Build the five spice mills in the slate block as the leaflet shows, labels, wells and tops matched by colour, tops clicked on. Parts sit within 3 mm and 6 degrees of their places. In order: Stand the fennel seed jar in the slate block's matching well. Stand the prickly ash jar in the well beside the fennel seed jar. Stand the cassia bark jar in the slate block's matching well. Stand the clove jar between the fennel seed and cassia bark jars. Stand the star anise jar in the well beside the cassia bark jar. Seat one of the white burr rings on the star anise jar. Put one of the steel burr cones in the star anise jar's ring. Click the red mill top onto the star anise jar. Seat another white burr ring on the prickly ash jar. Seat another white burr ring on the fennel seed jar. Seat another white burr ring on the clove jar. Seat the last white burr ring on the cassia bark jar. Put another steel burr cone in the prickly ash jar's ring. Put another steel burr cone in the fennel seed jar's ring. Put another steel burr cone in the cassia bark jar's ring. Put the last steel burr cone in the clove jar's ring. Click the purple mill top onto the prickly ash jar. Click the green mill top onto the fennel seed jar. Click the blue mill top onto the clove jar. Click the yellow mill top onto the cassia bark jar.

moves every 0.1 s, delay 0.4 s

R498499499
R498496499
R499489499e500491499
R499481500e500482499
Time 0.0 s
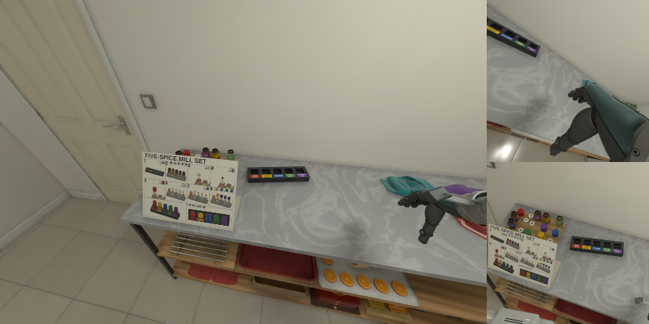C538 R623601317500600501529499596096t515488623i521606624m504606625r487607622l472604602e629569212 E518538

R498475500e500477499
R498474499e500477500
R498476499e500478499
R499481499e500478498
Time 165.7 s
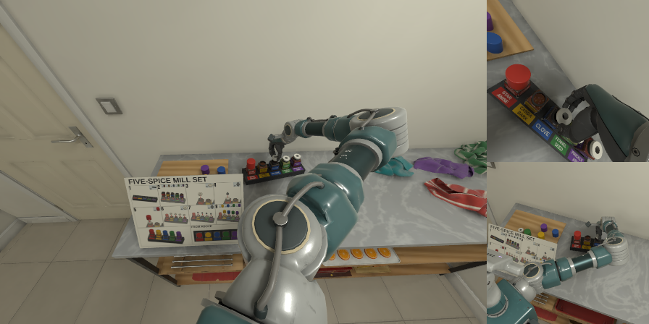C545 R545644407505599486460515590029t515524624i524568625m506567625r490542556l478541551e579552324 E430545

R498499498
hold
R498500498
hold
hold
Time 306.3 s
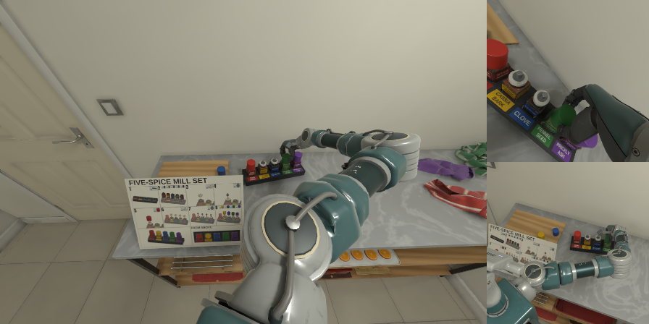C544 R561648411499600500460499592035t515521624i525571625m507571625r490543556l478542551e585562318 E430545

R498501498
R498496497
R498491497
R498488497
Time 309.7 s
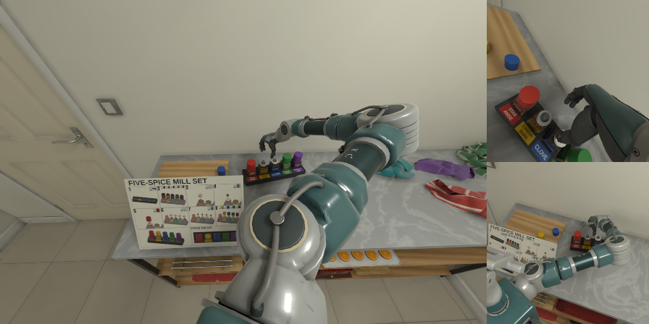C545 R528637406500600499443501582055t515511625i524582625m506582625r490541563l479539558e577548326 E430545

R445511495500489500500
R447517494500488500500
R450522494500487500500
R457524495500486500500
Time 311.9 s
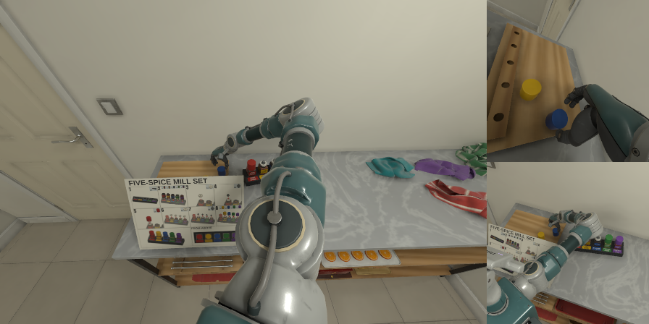C545 R472656401500600500414500551055t515512624i524582625m506582625r490540566l478539559e543558347 E430545

R500518498
R500510497
hold
hold
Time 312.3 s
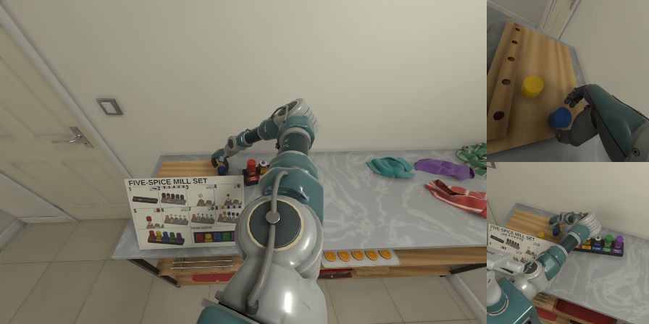C545 R472664402500600499414500551055t515512624i524582625m506582625r490540566l478539559e539559349 E430545

hold
hold
hold
R499497498
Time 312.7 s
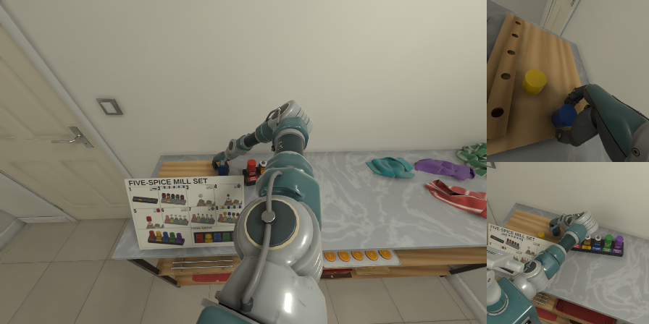C545 R473666401500600500414500551055t515512624i524582625m506582625r490540566l478539559e537561349 E430545

R499496498
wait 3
R500498497t500505500i500495500m500495500
R500499498
Rt500505500i500495500m500495500
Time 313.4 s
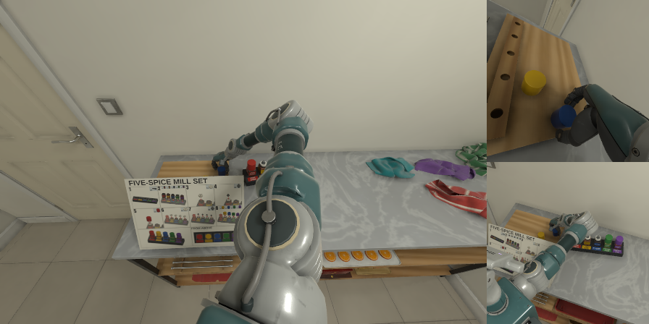C545 R472665402500600500414500551055t515512624i524582625m506582625r490540566l478539559e537560349 E430545

Rt500504500i500495500m500495500
Rt500504500i500495500m500495500
Rt500504500i500495500m500495500
Rt500499500i500499500m500498500
Rt501518496i499492498m500492497r500500499l501500499
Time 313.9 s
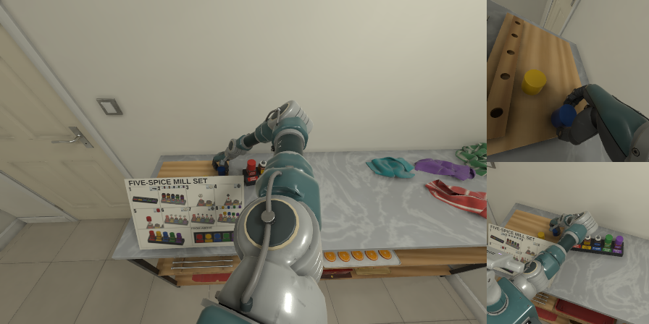C545 R472666402500600500414500551041t515518624i524575626m506574625r490540566l478539559e536561349 E430545

R500496497t503535489i498483496m499485494r500500497l501500497
Rt505547480i497477493m499479491
R500495498r500500497l500500497
R500495498t506545481i497474492m499477491r500500497
R500493497r500500497l500501498
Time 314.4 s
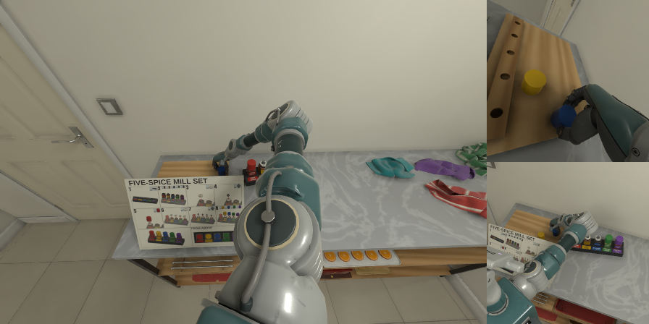C545 R472666402500600500414500551037t515519624i524572625m506571625r490540565l479539559e537561349 E430545

R500485497r500500497l501501498
R501475498
R507467498t506546480r500501498l500501498
R514462498500502499500
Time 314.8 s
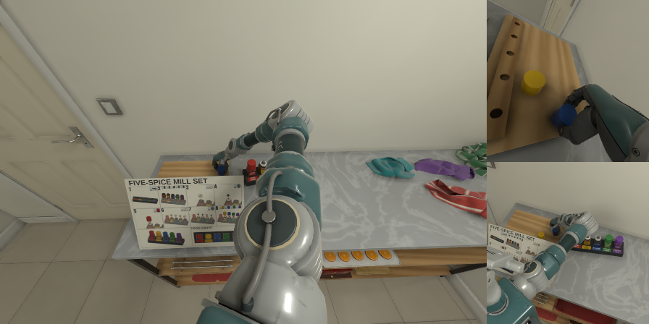C545 R472665402500600500414500551035t515521624i523572625m505571625r490540561l479540555e537560349 E430545

R524461499499506498500
R532463500498509498500t505546480r499501498l500501498
R538466500498510498500
R541468500498510498500
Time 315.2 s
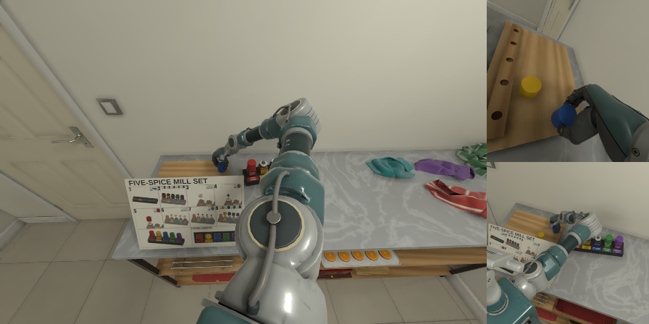C545 R474654402500600500414500551035t515521624i523572625m505570625r491540558l479541553e547557346 E430545

R544474501498510498500r500502499
R547481501498511497500
R549487501497513497500
R550491502497514497500e518496485
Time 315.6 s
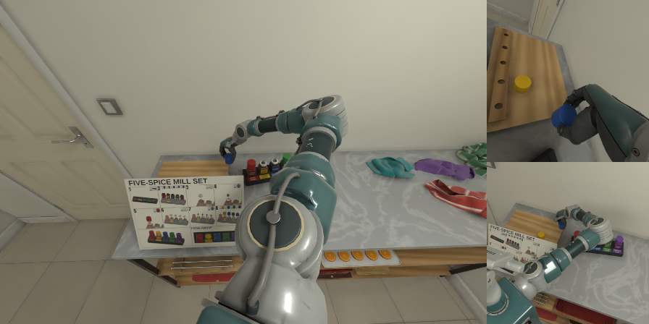C545 R488639403502600497421503561035t515521624i523572625m505570625r490541556l478542551e561551339 E430545

R551495502497514497500e515498487
R551498502497513497500
R551500502497513497500
R548501502498513497500
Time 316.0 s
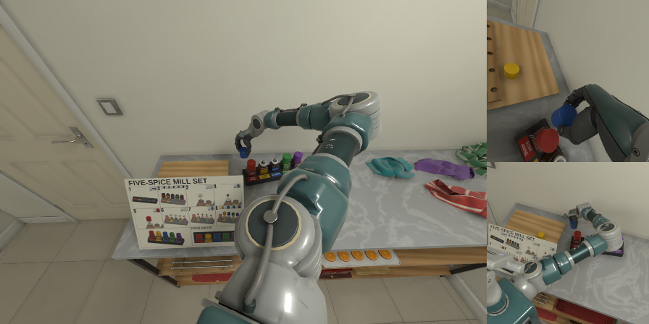C545 R512632404505600492435509576035t515521624i523572625m505570625r490543555l478542551e571547331 E430545

R541502502498511497500
R531504501498509498500
R520508500499506499500
R510512500500502499500
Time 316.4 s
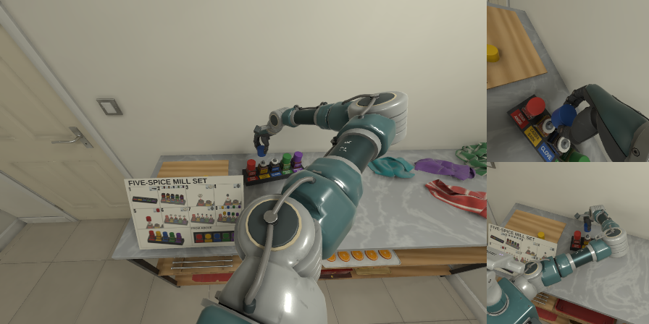C545 R533632406507599487452515586035t515521624i523572625m505570625r490543555l478542551e577544325 E430545

R503509499t504546480
R500503499
hold
hold
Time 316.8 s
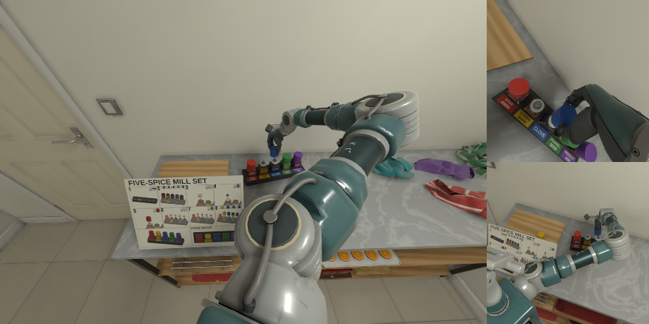C544 R543634407507599484460517590035t515521624i523572625m505570625r490543555l478542551e578545325 E430545

hold
hold
R498501500
hold
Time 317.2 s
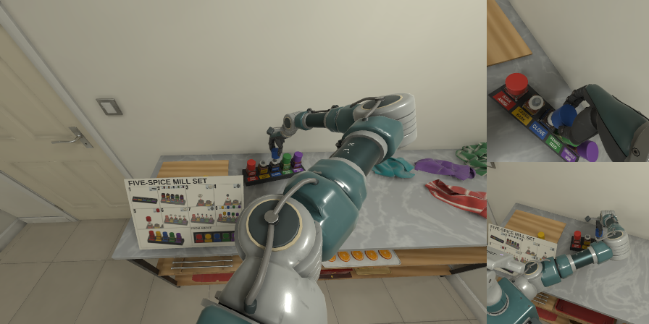C545 R544636407508599485460517590035t513521624i523572625m505571625r490543555l478542551e578545325 E430545

hold
hold
R499504498500500501500
R499508497501500502500
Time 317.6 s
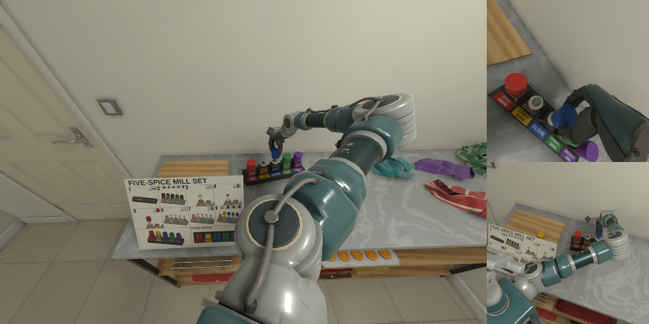C545 R544637407508599485460517590035t513521624i523572625m505571625r490543555l478542551e577545325 E430545

R499509498501500502500
R499508498
R499507498
R498506499
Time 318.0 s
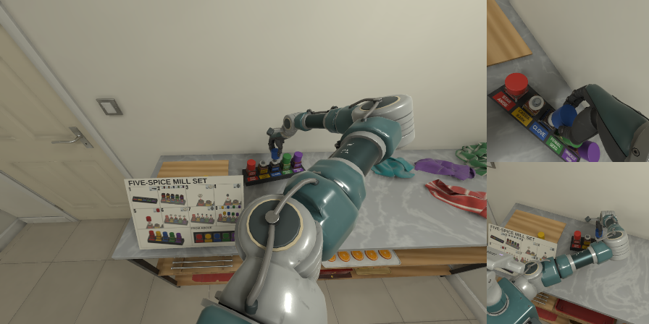C545 R544639407506599485460516590035t513521624i523572625m505571625r490543555l478542551e577546325 E430545

R498504499
R499503499
R500502497
R500500496
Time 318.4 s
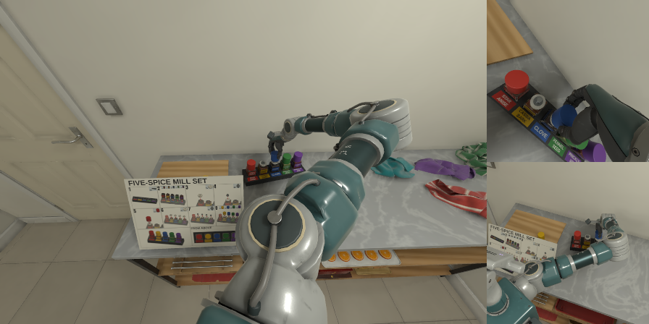C545 R544642407505599485460516590035t513521624i523572625m505571625r490543555l478542551e577548326 E430545

R500500495t507546480
R500500496
R500501497
R499502498501500501500
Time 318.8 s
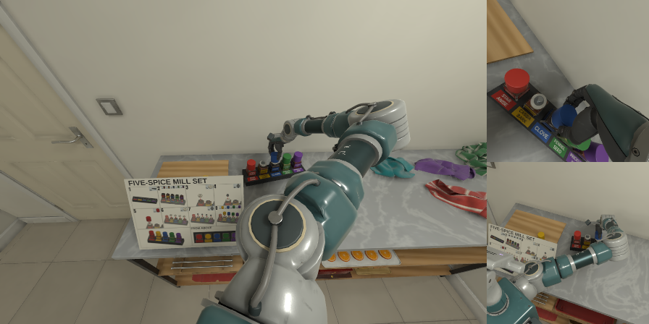C545 R544643406505599486460515590035t513521624i523572625m505571625r490543555l478542551e577548325 E430545

R498502500502500501500
R497502502
R497502501
R498502499
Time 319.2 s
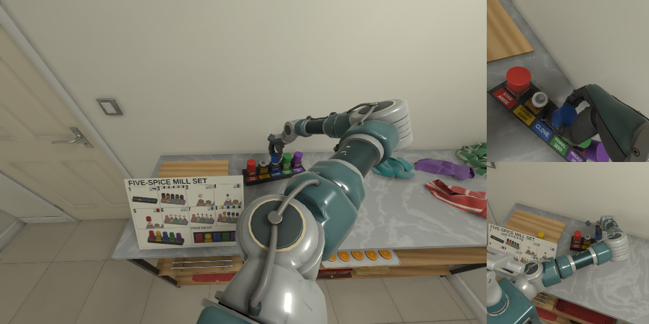C545 R544644406505599486459515590035t513521624i523572625m505571625r490543555l478542551e578549325 E430545

R499503498
R500503496
R501503495501500500500
R501504495502500501500
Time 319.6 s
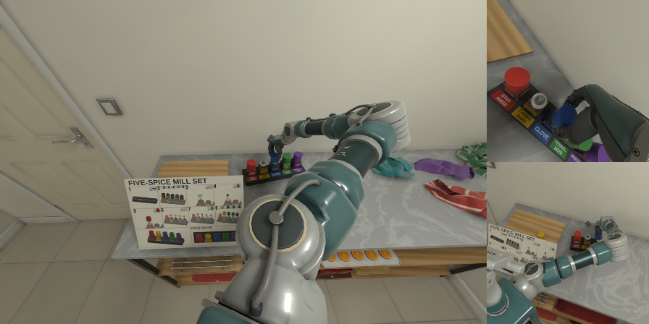C544 R544644407504599487459513590035t513521624i523572625m505571625r490543555l478542551e577549326 E430545

R500503496505500502500
R500503495507500503500
R500504496507500503500
R499505497506500503500
